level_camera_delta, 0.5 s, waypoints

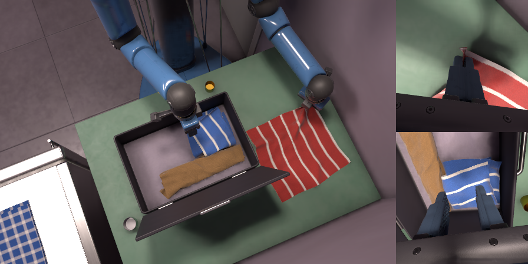R -25 1152 285, 8 99 -12, -38 14 91, 40. L 409 1297 410, 13 99 9, 75 -4 -66, 2. Base. Camera 1339, 0 97 22, 100 0 0

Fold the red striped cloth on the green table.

R500500500 L493500548504511498498 B500500500
